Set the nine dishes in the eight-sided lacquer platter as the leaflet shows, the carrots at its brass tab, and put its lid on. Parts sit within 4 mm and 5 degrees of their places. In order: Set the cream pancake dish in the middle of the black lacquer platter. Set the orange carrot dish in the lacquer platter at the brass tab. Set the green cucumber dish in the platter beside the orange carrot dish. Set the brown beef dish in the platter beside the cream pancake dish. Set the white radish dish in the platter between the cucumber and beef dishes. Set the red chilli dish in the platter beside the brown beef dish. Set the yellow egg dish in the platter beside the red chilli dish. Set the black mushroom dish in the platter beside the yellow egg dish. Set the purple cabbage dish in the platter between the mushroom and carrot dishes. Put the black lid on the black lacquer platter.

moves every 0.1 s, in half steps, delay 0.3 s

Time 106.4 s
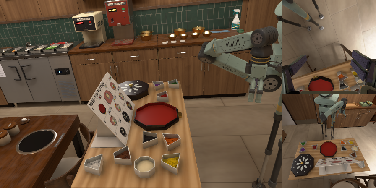C528 R612617445500600500458500409120e584592523

hold
B503502503
B511508510
B521516521
B531524531
B539530539
B546536546
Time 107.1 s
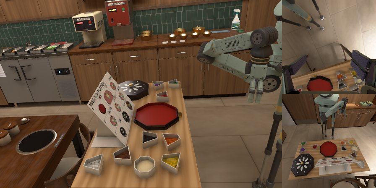C528 R609617441500600499460499408120e578592518

B549539550
B551540551
B550539551
B548538548
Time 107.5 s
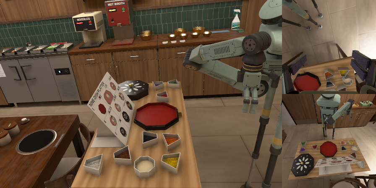C528 R592617422500600500472500404120e552592494

B542533543
B534527535
B526520527
B516512516
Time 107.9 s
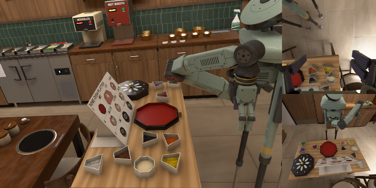C528 R578618399501600500486500401120e528592465

hold
hold
hold
hold
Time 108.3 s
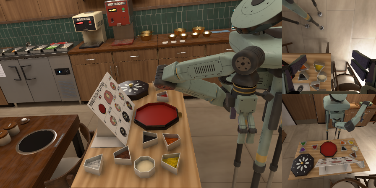C528 R573618389501600500492500400120e520592453

hold
hold
R495500503500502500488
R484502504500504500500
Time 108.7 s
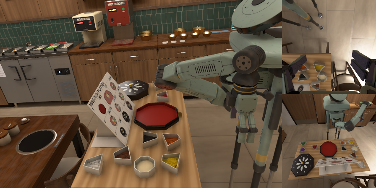C528 R574617390500600500491500400120e520592454

R461506512500508500500
R436514520500514500500
R409528528500522500500e485516583
R389542534500526500500e488518601
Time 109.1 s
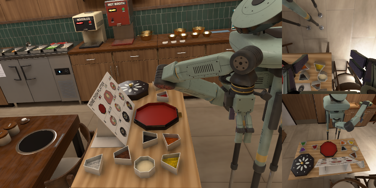C528 R570618391500600500488500401108e519593456

R377560538500530500500e489530603
R374576540500530500500e498528603
R373590538501530502500e499534593
R373598538501530502500e506530583
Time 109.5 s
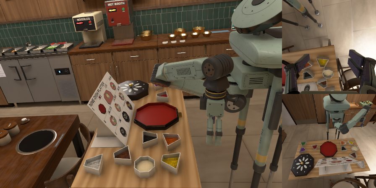C528 R548627398501600500470500405108e516599476

R375600537501530502500e509526572
R374596540499530503500e507534560
R374584540499530503500e502538542
R378572535499528503500e500536530
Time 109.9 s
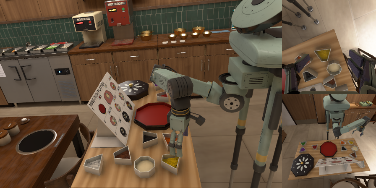C528 R521647405501600500450501413108e517605493

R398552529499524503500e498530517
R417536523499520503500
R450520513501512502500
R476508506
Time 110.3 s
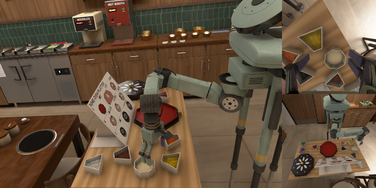C528 R496662413501600500434501425108e516613500

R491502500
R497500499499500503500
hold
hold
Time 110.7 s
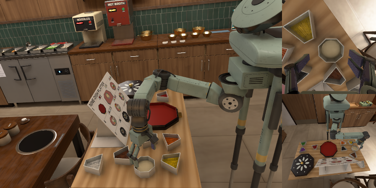C528 R489665415501600500430501429108e516615500

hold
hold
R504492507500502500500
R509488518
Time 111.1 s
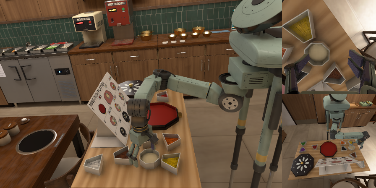C528 R489665415500600500430500429108e516615501

R515490528500502500500
R517498532500502500500
R511504521
R505506509
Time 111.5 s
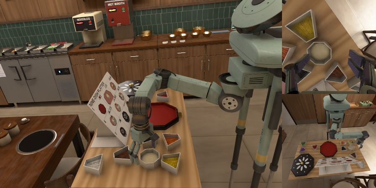C528 R490663417500600500429500429108e517614502

R501506502
hold
hold
hold
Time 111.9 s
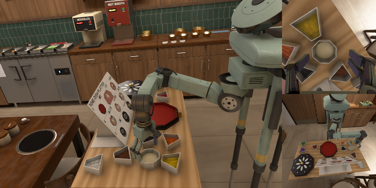C528 R492664421500600500429500430108e519614507

R504496507
R508492516
R511494521500502500500
R509500518
R505506509
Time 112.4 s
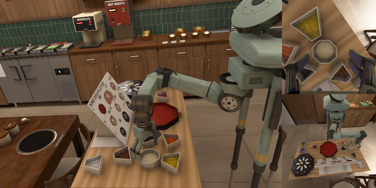C528 R493664422500600500429500430108e519614507

R502506504
R500506500
hold
R500502500
